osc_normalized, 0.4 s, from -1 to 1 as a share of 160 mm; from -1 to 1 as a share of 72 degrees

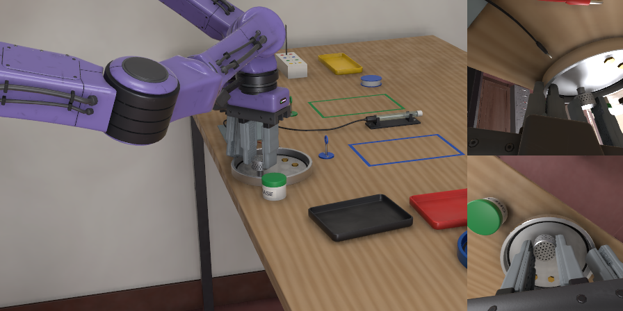R 574 -8 37, 0 0 -100, -64 77 0, 29. L 554 66 25, -25 -50 -83, 62 -74 26, 7. Camera 240 -1170 534, 22 90 -38, 97 -26 -4

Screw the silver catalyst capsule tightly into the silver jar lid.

[0.002, 0.000, -0.001, 0.001, 0.000, 0.654, 0.21, 0.000, 0.000, 0.000, 0.000, 0.000, 0.000, 0.84]
